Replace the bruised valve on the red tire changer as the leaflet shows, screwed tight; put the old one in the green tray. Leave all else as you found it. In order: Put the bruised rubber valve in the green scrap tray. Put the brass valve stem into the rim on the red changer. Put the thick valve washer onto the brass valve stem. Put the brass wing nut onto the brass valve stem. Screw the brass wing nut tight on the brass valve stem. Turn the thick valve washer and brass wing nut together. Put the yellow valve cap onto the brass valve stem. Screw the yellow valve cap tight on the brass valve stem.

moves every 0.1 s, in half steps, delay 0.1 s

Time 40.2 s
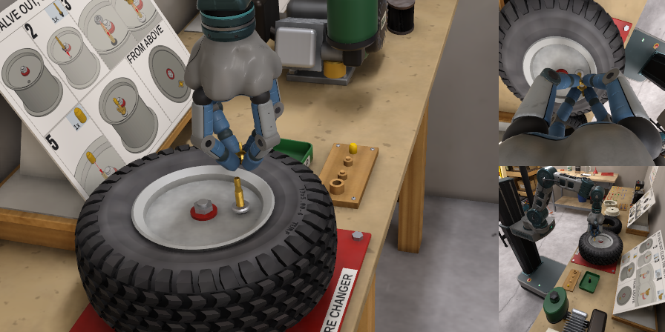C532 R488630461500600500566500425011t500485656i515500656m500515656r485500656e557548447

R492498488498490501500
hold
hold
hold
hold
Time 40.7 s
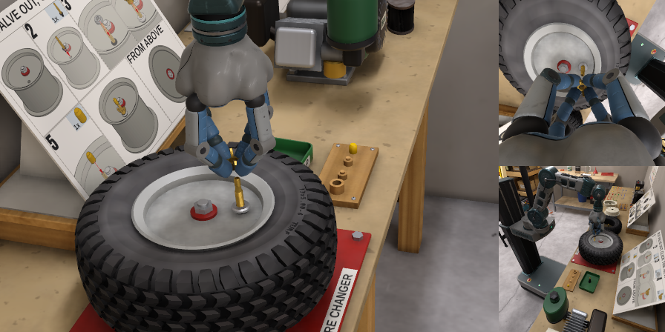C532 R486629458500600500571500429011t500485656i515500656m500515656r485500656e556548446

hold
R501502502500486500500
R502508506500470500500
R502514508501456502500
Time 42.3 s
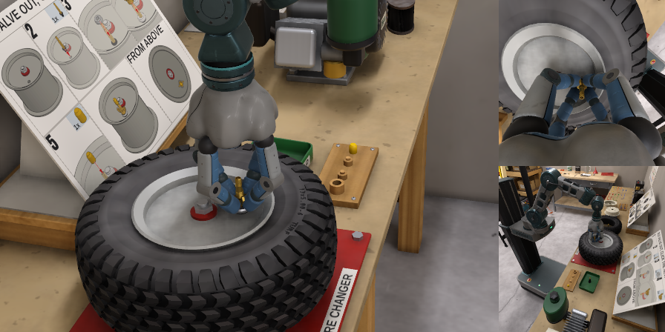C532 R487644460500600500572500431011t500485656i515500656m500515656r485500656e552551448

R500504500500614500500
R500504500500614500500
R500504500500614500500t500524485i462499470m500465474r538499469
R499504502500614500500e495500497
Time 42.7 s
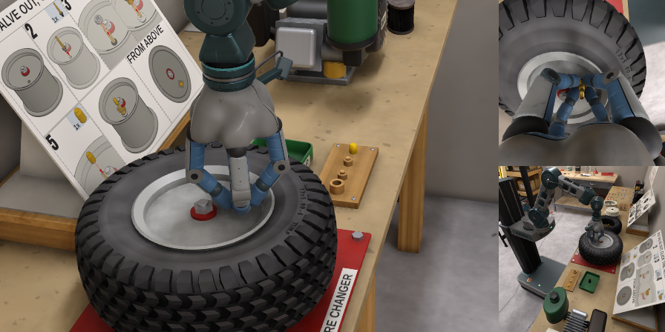C532 R487644460499600500498500400011t500485656i515500656m500515656r485500656e552550446

R499504502500614500500
R501504502498614501500
R500504500498614501500
R500504500500614500500
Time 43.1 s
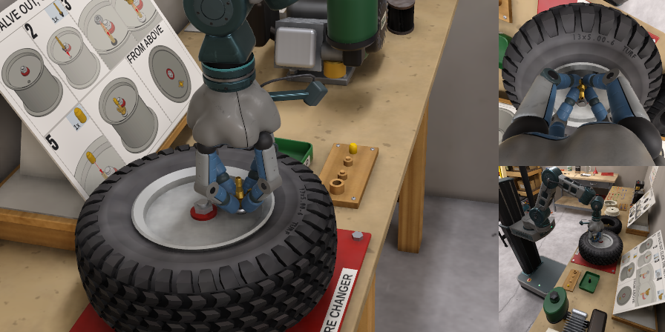C532 R487644460499600500424500434011t500485656i515500656m500515656r485500656e551549445

R500504500499614498500
R500504500500614500500
R500504500500614500500
R501504502498614501500i461499469r538499469
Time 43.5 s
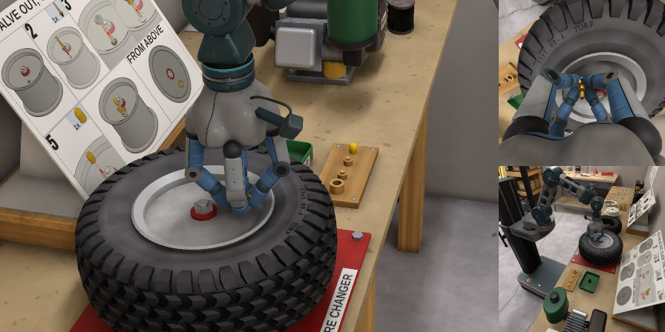C532 R487644460499600500401499512011t500485656i515500656m500515656r485500656e550548442

R501504502498614501500
R500504500500614500500
R500504500500614500500
R500504500500614500500
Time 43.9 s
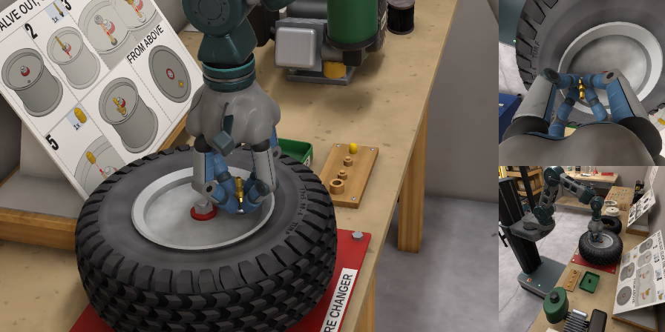C532 R487644460499600500443499582011t500485656i515500656m500515656r485500656e549548439

R500504500500614500500
R500504500498614501500
R500504500498614501500
R500504500500614500500
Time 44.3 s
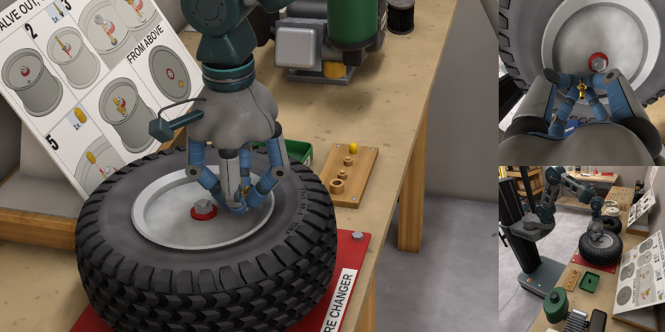C532 R487644460499600500523500597011t500485656i515500656m500515656r485500656e548548436

R500504500500612500500
R500504500500608500500i461499469m500466474r538499469
R500504500500600500500i461499469r538499469
R501504502500576500500i461499469r538499469
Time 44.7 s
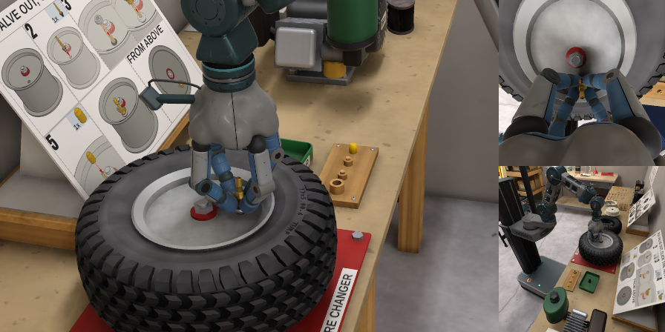C532 R487644460499600500587500549011t500485656i515500656m500515656r485500656e547548433

R501504502500550500500i461499469r538499469
R500504500500526500500i461499469r539499469
Ri461499469r539499469
Ri461499469r539499469
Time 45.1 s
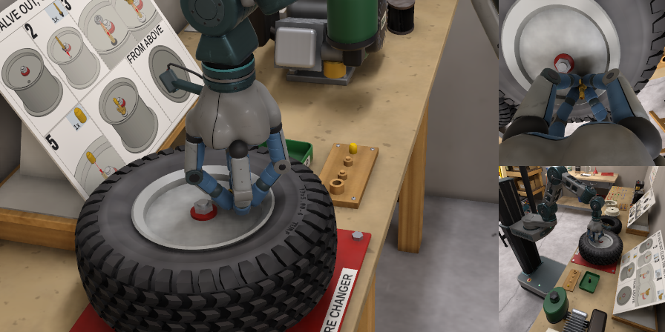C532 R487644460499600500599501511011t500485656i515500656m500515656r485500656e546548432

Ri461499469m500466475r539499469
Rt500518490i469499478m500473482r531499478
Rt500506497i489500494m500490495r511500494
Rt500499500i501500500m500501500r499500500
Rt500498500i502500500m500502500r498500500
hold
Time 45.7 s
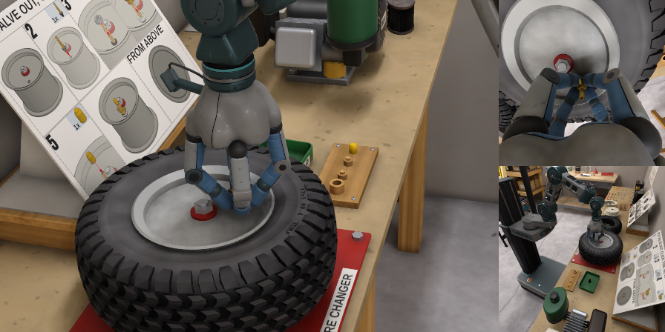C532 R487644460499600500599501510014t500484656i516500657m500516656r484500656e546548432

hold
R500500500
R500492500
R501484502500498500500
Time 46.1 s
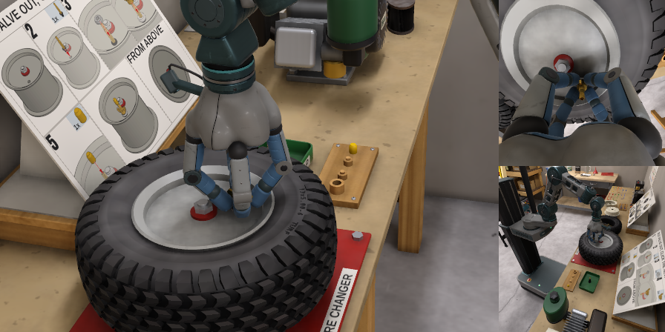C532 R487645460499600500599501510017t500482656i518500657m500518656r482500656e546548432

R501472502500486500500
R500468500500468500500t500501499m500499499r501500499
R500476500500438500500
R500488500500410500500t500499500i502500500m500501500r498500500
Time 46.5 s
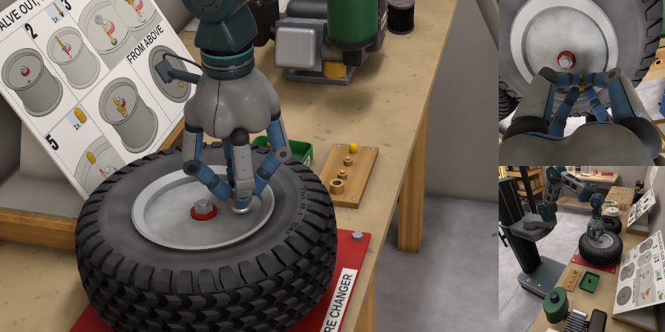C532 R487640460499600500598501522016t500482656i518500657m500518656r482500656e548547431

R500496500499394498500t500497501m500503501r497500501
R500498500499388498500t500497502i503500501m500503502
R500500500500384500500r498500502
R501500502500382500500t500499501r498500501
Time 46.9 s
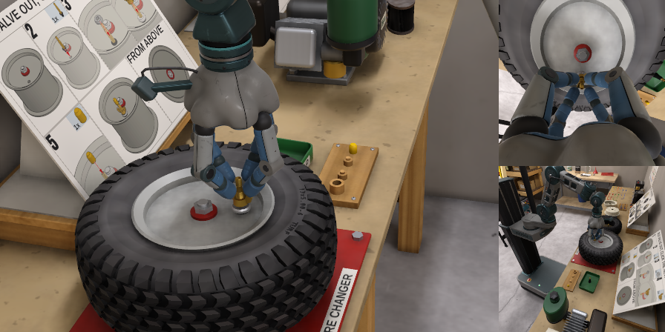C532 R487638460500600500558500582020t500480656i520500657m500520656r481500656e549547434

R501500502500382500500t500499500m500501500
R500500500500384500500
R500500500500384500500
R500500500500384500500
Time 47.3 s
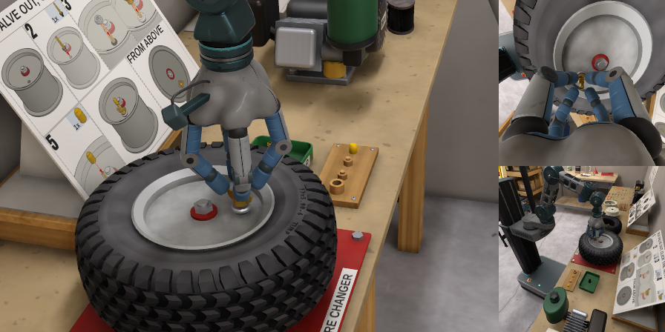C532 R487638461500600500475500597023t500479657i521500657m500521657r479500657e551547437

R500500500500382500500
R500500500500382500500e508504521
R500500500500384500500
R501500502500384500500
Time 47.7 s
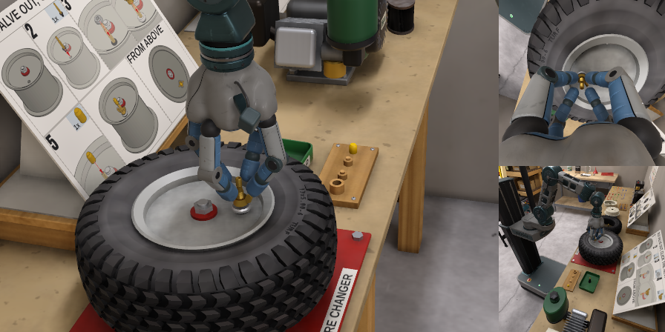C532 R487638460499600500410499543023t500479657i521500657m500521657r479500657e552547440

R500500500500384500500
R499500498502384499500
R500500500502384499500
R500500500500382500500
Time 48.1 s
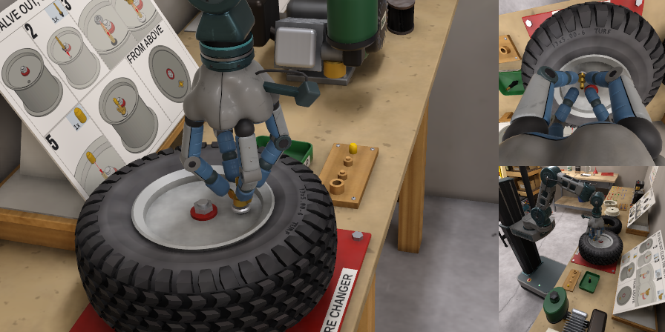C532 R487638461499600500409500459023t500479657i521500657m500521657r479500657e553548443

R500500500499382498500
R500500500502386499500
R500506500500396500500
R502512499500414500500
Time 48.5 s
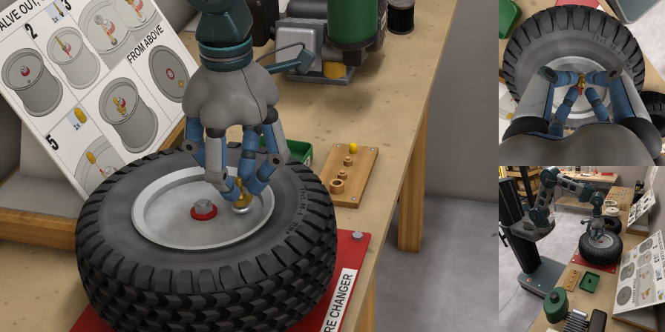C532 R487638461500600500472500404023t500479657i521500657m500521657r479500657e554549445

R501522502500450500500
R500528500500490500500
R500524500500538500500
R500514500500576500500
